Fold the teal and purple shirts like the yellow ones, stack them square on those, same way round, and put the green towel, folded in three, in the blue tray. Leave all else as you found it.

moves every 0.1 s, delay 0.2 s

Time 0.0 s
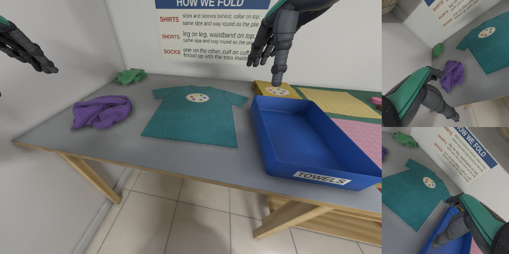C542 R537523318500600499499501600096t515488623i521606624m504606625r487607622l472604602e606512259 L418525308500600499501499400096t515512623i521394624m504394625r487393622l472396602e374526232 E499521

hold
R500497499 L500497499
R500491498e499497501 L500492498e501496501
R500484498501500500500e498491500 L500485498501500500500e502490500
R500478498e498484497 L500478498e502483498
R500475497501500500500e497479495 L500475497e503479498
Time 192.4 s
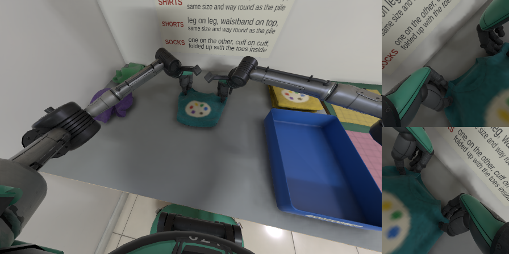C555 R531604361500600500494500600012t515530625i521558626m504557625r488557622l472559609e591542275 L490603376500600500459500409015t515476624i521447626m504444625r487440621l473440609e422561293 E509543

Ri500493499m500495500r500495500l500495500 Lm500505500r500504500l500505500
Ri500493499m500494500r500495500l500495500 Lm500505500r500504500l500505500
Ri500493498m500494499r500495500l500495500 Lm500505500r500504500l500505500
Rt501511497i499495498m500498498r500496500 Lt501484497i500505498m500503498r500508500l500505500
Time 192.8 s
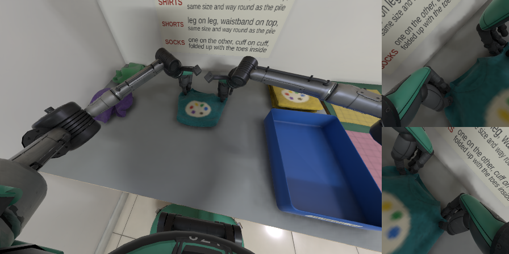C555 R531603361500600500494500600006t515530625i521552626m504552626r488551622l472553609e591542275 L490603375500600500459500409009t515476624i521454624m504450626r487445621l473446609e422561293 E509543

Rt502525492i498490496m501495497 Lt503471492i499511495m500505496
Rt504536486i498485493m501493496 Lt504463486i498515492m501507495
Rt504537484i498483492m501491496 Ll500501500
hold
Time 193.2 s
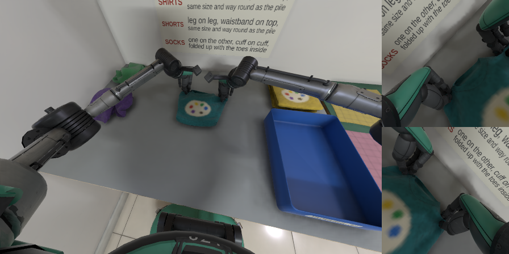C555 R531603361500600500494500600001t515533625i520549625m504550625r488548622l472549609e591542275 L490603375500600500459500409000t514468624i519455624m504455622r487452621l473450609e422561293 E509543

Rt504535484i498481491 Lt504470487
Rm500490495 Lt504469487m500506498
Rt504535484i497481491
hold
hold
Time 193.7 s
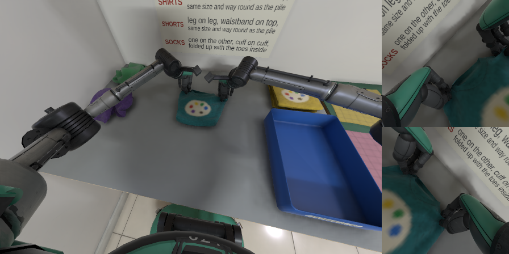C555 R531604361500600500494500600000t515535625i522550626m504550626r488547622l472549609e591542275 L490603375500600500459500409000t515467624i521455624m506455623r487453621l473451609e422561293 E509543

hold
Ri498480490
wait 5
R501500501 L499501500
R501494500 L499496500
R500487499 L499488499
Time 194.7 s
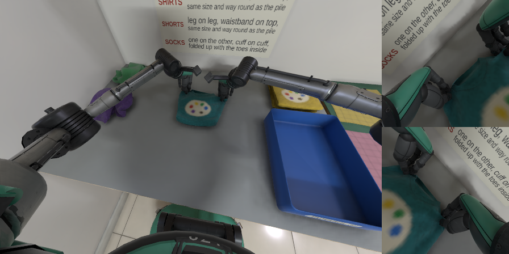C555 R531604361500600500494500600000t515536625i521551626m504550626r488547622l472549609e591542275 L490603375500600500459500409000t515467624i521455624m507455624r487453621l473451609e422561293 E509543

R499481497 L499481497
R499479495 L499477494501501500500
R499480493500499500500 L499478492500502500500e492491501
R499482491500498500500 L499480490500502500500
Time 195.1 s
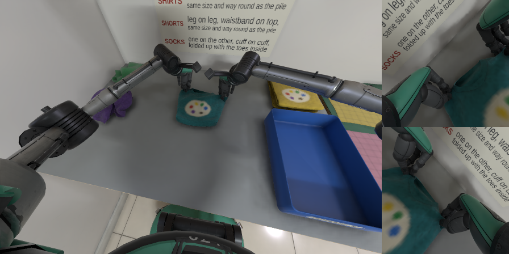C555 R531598360500600500494500600000t515536625i521551626m504550626r488547622l472549609e593539274 L490598374500600500459500409000t515466624i521454624m507455624r487453621l473451609e420560292 E509543

R499484490500498500500 L498481489500502500500
R499484490500498500500 L498480488500502500500
R498484490500498500500 L498480488500502500500
R499487491500498500500e505491497 L498484489500502500500
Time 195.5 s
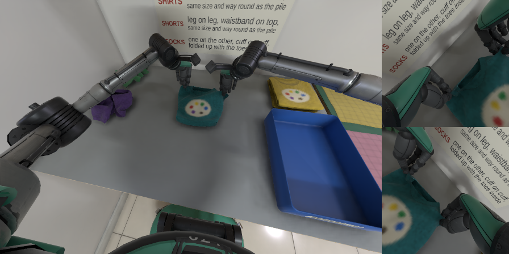C555 R530591356500600500492500600000t515536625i521551626m504550626r488547622l472549609e595537272 L489590370500600500457501410000t515466624i521454624m507455624r487453621l473451609e416557292 E509543

R499491493 L499488492
R499495497499499500500
L500498499
Rt504534484m501490495
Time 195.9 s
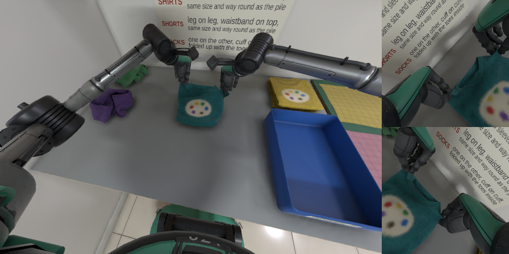C555 R530586353500600501490499599000t515537625i521551626m504550626r488547622l472549609e597534271 L489584367500600501455501411000t515466624i521454624m507455624r487453621l473451609e414556292 E509543

hold
hold
Ri498478490
hold
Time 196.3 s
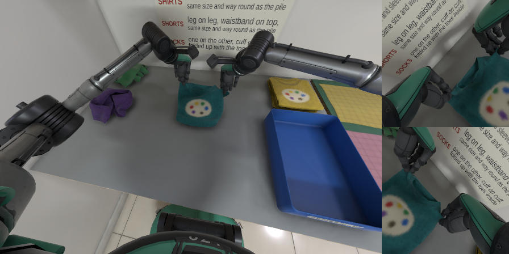C555 R530586353500600500489500599000t515537625i521552626m502548625r488547622l472549609e597534271 L489584366500600500455500411000t515466624i521454624m507455624r487453621l473451609e414556292 E509543

L498500500
Rm503491495
R500500499
hold
hold
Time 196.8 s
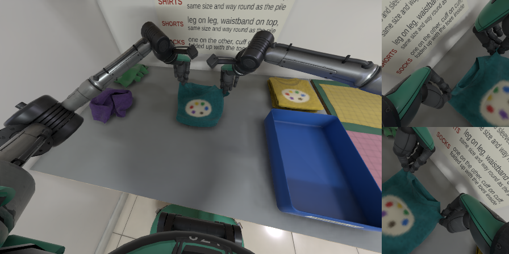C555 R530586353500600500489500599000t516537625i521552626m504549626r488547622l472549609e597534271 L488584366500600500455500411000t515466624i521454624m507455624r487453621l473451609e414556292 E509543

hold
R499499495500499500500 L499499494500501500500
R498498488500498500500 L498497487500502500500
R497496480501497500500 L496495478500504500500
R497495475500497500500 L495493472500505500500
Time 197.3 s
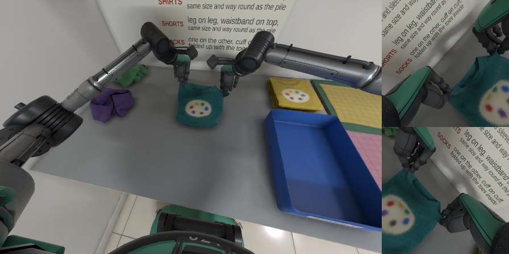C555 R530586351500600500488500599000t516537625i521552626m504549626r488547622l472549609e598534270 L488583364500600500454500411000t515466624i521454624m507455624r487453621l473451609e413556291 E509543

R496494473500496500500 L495492469500505500500
R496495474500496500500 L495492470499505500500
R497496478500497500500 L496494475499504500500
R497498484499498500500 L497496482499503501500
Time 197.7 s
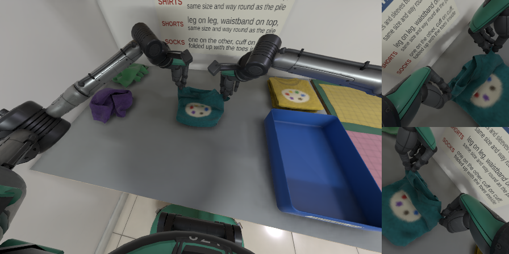C555 R528584341500600501483499599000t516537625i521552626m504549626r488547622l472549609e603534266 L486580353500600501448501415000t515466624i521454624m507455624r487453621l473451609e406556287 E509543

R498499491499498500500 L499497490
hold
hold
hold
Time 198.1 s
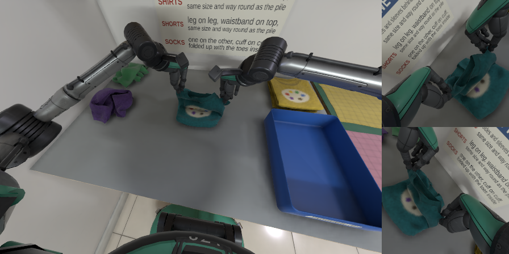C555 R527583337500600500481500598000t516537625i521552626m504549626r488547622l472549609e604534265 L485579348499600500446500416000t515466624i521454624m507455624r487453621l473451609e403556285 E509543

R500499500
R500496500 L500496500
R500488500e497507497 L499488500501500499500e502496497
R500478500501500500500e494510494 L499479499e506491493
R501471499e491507492 L500471499e509486492
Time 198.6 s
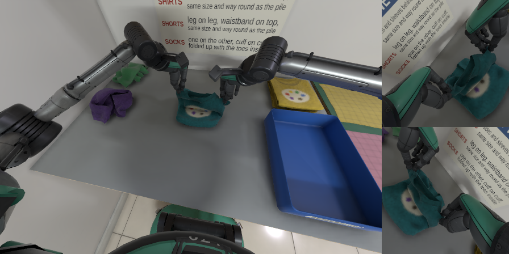C555 R527583337500600500481500598000t516537625i521552626m504549626r488547622l472549609e604535265 L486579348500600500446500416000t515466624i521454624m507455624r487453621l473451609e404555285 E509543

R500471498e490502492 L500471498e511485494
R500476499e490500493 L500476499e509485494
R500479501e490498494 L500480500e508485493
R500482501e489498493 L500482501e508485493
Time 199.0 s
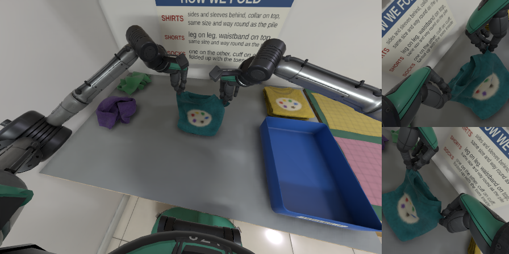C552 R528582341499600501481499598000t516537625i521552626m504549626r488547622l472549609e601547266 L486578353500600501446501416000t515466624i521454624m507455624r487453621l473451609e408560288 E509543

R500485500e488500492 L500485501e509486492
Re487506492 L500492500e508492492
R500499500 L500499499499500501500e506499495
R501503500499501499500e496507499 Le503503499
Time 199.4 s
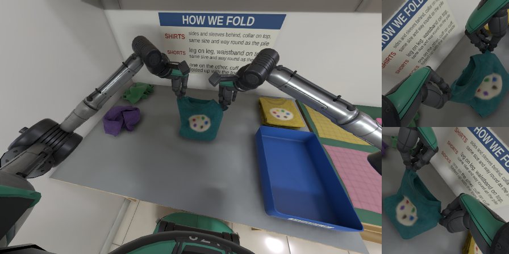C550 R529586346499600501481499598000t516537625i521552626m504549626r488547622l472549609e597558267 L487582357500600501445501416000t515466624i521454624m507455624r487453621l473451609e412566289 E509543

L500501501500500500500
R500499501500500500500
hold
hold
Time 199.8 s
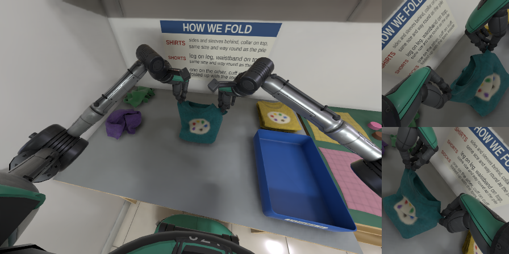C549 R529588346500600499481501598000t516537625i521552626m504549626r488547622l472549609e596561267 L487584357500600500445500416000t515466624i521454624m507455624r487453621l473451609e413568288 E509543

hold
L500499500
hold
hold
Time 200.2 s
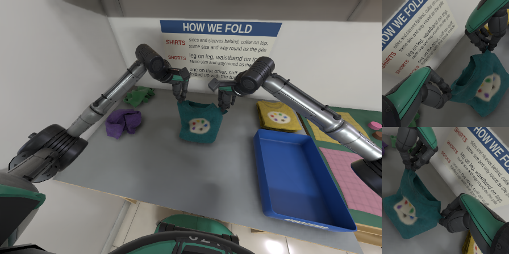C549 R529588346500600500481500598000t516537625i521552626m504549626r488547622l472549609e596561268 L487584357500600500445500416000t515466624i521454624m507455624r487453621l473451609e413568289 E509543

B496501500
B484500500
B469500501
B461500501
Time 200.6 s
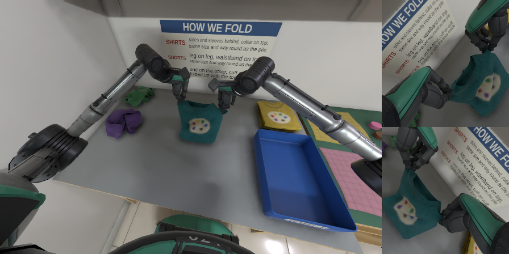C550 R529588346500600500481500598000t516537625i521552626m504549626r488547622l472549609e596561265 L487584357500600500445500416000t515466624i521454624m507455624r487453621l473451609e412568287 E509543

B465500500
B478500500
hold
hold
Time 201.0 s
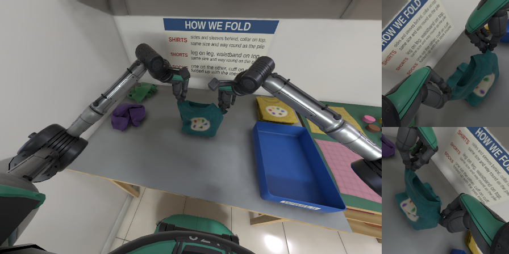C549 R529587347500600501481499598000t516537625i521552626m504549626r488547622l472549609e597561269 L487583358500600501445501416000t515466624i521454624m507455624r487453621l473451609e413568291 E509543

hold
hold
hold
hold
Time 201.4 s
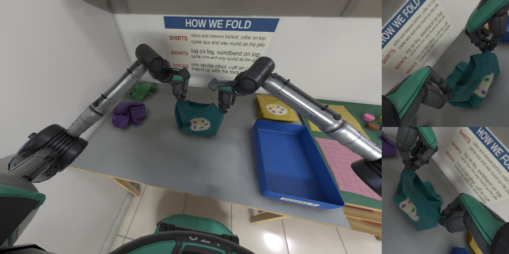C550 R529588346500600500481500598000t516537625i521552626m504549626r488547622l472549609e596561266 L487584357500600500445500416000t515466624i521454624m507455624r487453621l473451609e413568287 E509543

hold
R500501502
hold
hold
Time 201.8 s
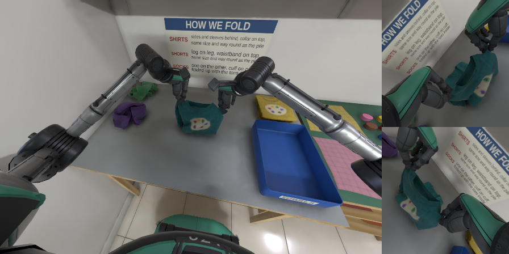C549 R529588346500600500481500598000t516537625i521552626m504549626r488547622l472549609e596561267 L487584357500600500445500416000t515466624i521454624m507455624r487453621l473451609e413568289 E509543

hold
hold
hold
hold
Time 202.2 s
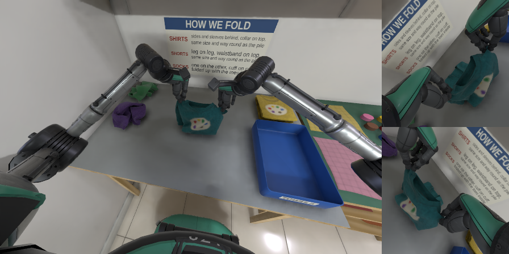C549 R529588346500600500481500598000t516537625i521552626m504549626r488547622l472549609e596561268 L487584357500600500445500416000t515466624i521454624m507455624r487453621l473451609e413568289 E509543

R500500500
hold
hold
hold
